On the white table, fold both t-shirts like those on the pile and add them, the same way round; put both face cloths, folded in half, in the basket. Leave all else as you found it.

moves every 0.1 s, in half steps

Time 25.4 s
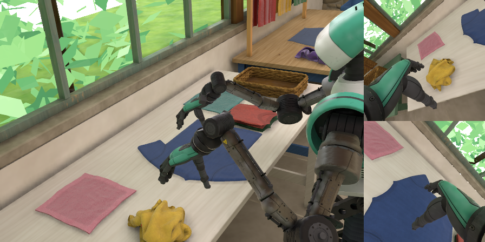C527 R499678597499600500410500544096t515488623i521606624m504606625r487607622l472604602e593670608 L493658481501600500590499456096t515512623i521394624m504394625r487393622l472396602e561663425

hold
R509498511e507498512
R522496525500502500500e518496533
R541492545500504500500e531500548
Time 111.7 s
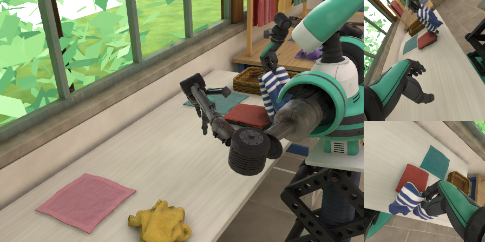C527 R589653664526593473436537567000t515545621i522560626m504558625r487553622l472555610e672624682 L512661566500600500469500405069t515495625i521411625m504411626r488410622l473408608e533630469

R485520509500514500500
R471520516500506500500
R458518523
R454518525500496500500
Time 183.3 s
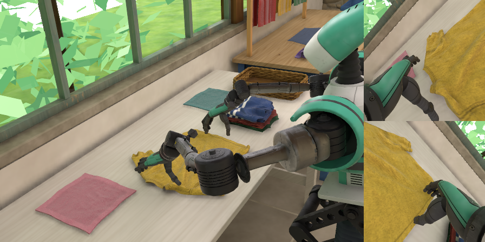C527 R525700629500600501407500537078t515501625i521593626m504595625r488592622l473593608e632658633 L469703549500600500577500436096t515533609i521372609m504371610r488372607l470377586e512633454

R533468492500512500500m500495500r500495500l500497501 L541470481t500493505i500504502m500503501r500504504l501503504
R541470491500512500500i500497500m500495500r500495500 L548472475500496500500t500499502i500504504m500504504
R547472489500512500500t500503500i500495500m500495500r500495500l500495501 L554476471t500498502i500503503m500505504r500505504l501503503
R555476487500514498500t500503500i500495500m500495500r500496500 L562480468498496498500t500499501i500503503m500504504
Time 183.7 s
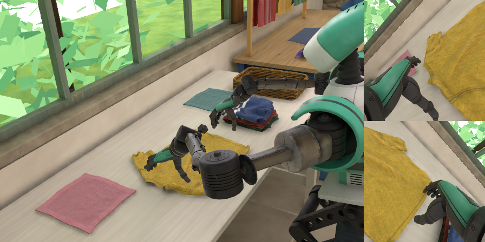C527 R532694627499600501411499545070t515504625i521588626m504589625r488587622l473589609e638656635 L478697545499600501578501438096t515530612i521376613m504376614r488377611l471381590e514631447

R561480486498514498500t500508500i500496500m500495500r500495500l500495500 L570484464498496498500t500498502i500505504m500505504r500505503l501504504
R567484486498512500500t500508500i500495500m500495500r500495500 L574486463t500497502i500505504m500505504
R565488486500510500500t500503500i500495500m500495500r500495500l500496500e554474507 L572490464500498500500i500505504m500505504r499503502l500503503
R553494487500508498500t500503500i500496500m500495500r500497500e542476507 L560496472t500497502m500503502
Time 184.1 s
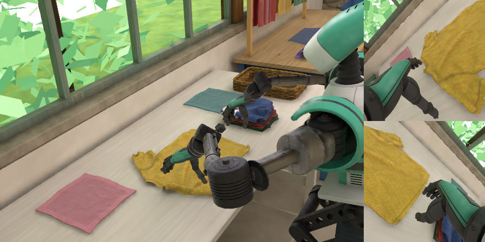C527 R545690624499600500415499553056t515511625i521581625m504583625r488581622l473583609e648652636 L492694537499600500580501440096t515527614i521382617m504381618r488382614l472385594e519630438

R535498492500506498500t500503500 L539500480t500497502r500501501
R516502497 L517502491t500497502i500502501m500502500
Rt500503500i500497500m500499500 L504500498t500495502i500504501m500502500
Rt500501500i500499500 Lt501499501i500500499m501500500
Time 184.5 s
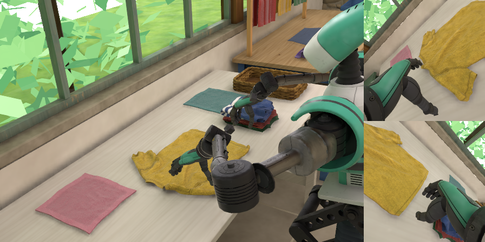C527 R550690623500600500417500555051t515514625i521580625m504580625r488580622l473582609e652650636 L498694535499600500580501440096t515523617i521384618m504384619r488383615l472386595e521631435

Lt500501500i500499499m500499500
Ri500501500 L500498500500498500500t500501500i500498500
Lt499499501i500502502m500501501
L500500500t500495504i500507505m500504503r500503502l500501501
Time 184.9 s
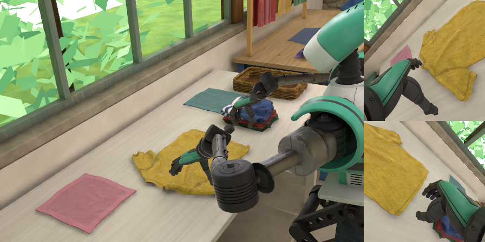C527 R550690623500600500417500555049t515514625i521579625m504579625r488580622l473582609e652650636 L498694535500600500581500441096t515523617i521384618m504383619r488383615l472386595e520631435

Lt500491505i500510506m500508505r500507504l500505504
Lt500490505i500509505m500509505r500507505l500507505
Lt500494502i500504502r500507504l500507505
Lr500505503l500505503
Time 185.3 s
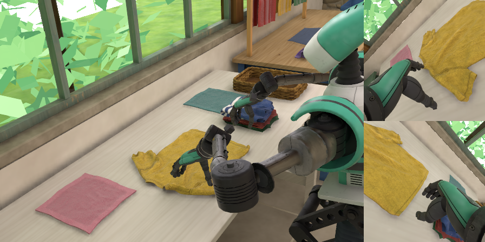C527 R550690623500600500417500555050t515514625i521579625m504579625r488580622l473582609e652650636 L498694535500600500581500441096t515512623i521395624m504393625r488390620l472393600e520631435

Ll500503502
hold
R494500500t500499500i500501500m500501500r500501500l500501500 L498500506500502500500t500499500i500501500m500501500r500502500l500501501
R482500499500498500500 L493500516t500499501
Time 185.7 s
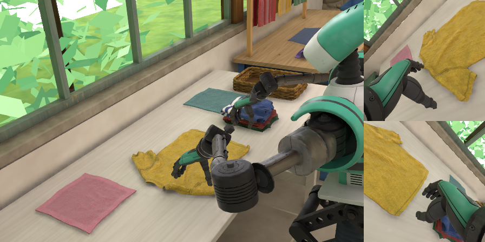C527 R550690623500600500417500555050t515514625i521579625m504579625r488580622l473582609e651651636 L498694535500600500580500440096t515512623i521394624m504394625r488394622l472396602e520631435

R466500498500496500500t500498500i500502500m500502500r500502500l500502500 L486500529500504500500t500497501i500503501m500503500r500503500l500502501e482492529
R454502495500494500500i500502500m500502500 L481500541500506500500m500503500e478494539
R446502495500492500500t500497500i500503500m500503500r500503500l500503500 L479500547500508500500t500496501i500504501m500504500r500504500l500502501
R444504495500492500500l500502500 L481502549500508500500t500493502i500504501m500501500l500502501
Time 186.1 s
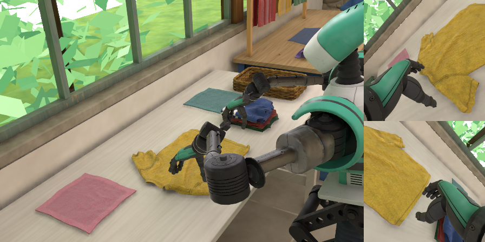C527 R541691622501600500415500552054t515512625i521581625m504582625r488582622l473585609e643654636 L494694542500600500578500437096t515509624i521398625m504397625r488397622l472398603e516630442

R446504495500494502500t500497500i500503500m500503500r500503500l500503500 L481502547500508500500t500496501i500502500m500502500r500501500l500499499
R448508495500494502500 L483502545500508500500m500501500r500502500l500502501
R448508495500492500500t500497500i500503500m500503500r500503500l500502500 L485504543500508500500t500492501i500504501m500503500r500504500l500504502
R450508495500492500500r500502500 L485504541502508500500t500498499i500504500m500504500l500500501
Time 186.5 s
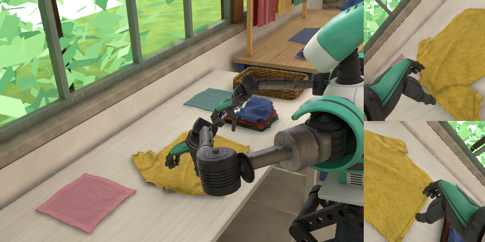C527 R530692621501600500412501547060t515509625i521585625m504585625r488585622l473588609e633657634 L491695552500600499574499433088t515503625i521401626m504399625r488401622l472400604e513631451

R452510493500492502500t500497500i500503500m500503500r500503500l500502500 L486506539502508500500t500498499i500504500m500505500r499505500l500502502
R454512493500494502500 L488506537500508502500t500500499m500505500l501504502
R454514493500494500500t500497500i500503500m500503500r500503500l500502499 L490508535500508502500t500497500i500503500m500505500r500505500l501507503
R454514493500492500500 L490508535500508500500i501500500m500501500r500503500
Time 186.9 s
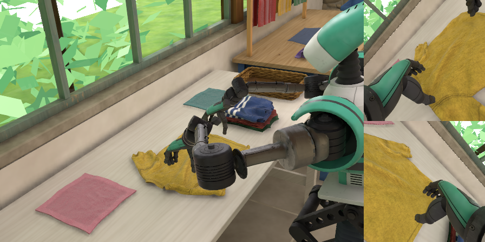C527 R522694620500600500410501544065t515507625i521587625m504587625r488588622l473589609e624659631 L488696559500600499571500429080t515501624i521405626m504405625r487405622l472404607e511632458

R454514491t500497500i500502500l500503499 L490510533502506500500t500490500i500504500m500502500r500503500l500501501
R455518489502496502500r500501500 L492516534502504500500t500498500i500503500m500503500e494502534
R457524489i500501500m500501500r500501500l499504499 L494526532500502500500t500499500i500503500m500504500r500502500l499500500
R458530491 L496534530t500498500i500501500m500501500
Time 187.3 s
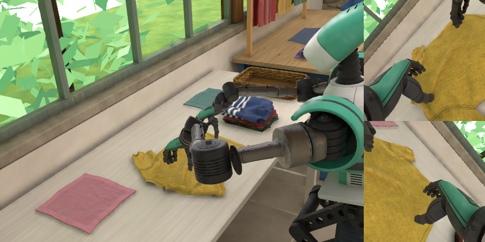C527 R511699618501600500408500540070t515504625i521590626m504589625r488590622l473591609e616661627 L486700567500600500568500426071t515495625i521409626m504409625r487409622l473408608e509633465

R466536492 L497540522t500492500i500502500m500501500
R480542495 L499542512t500501500i500499500
R494540498 L500538504i500501500m500501500
R500534498 L502532500
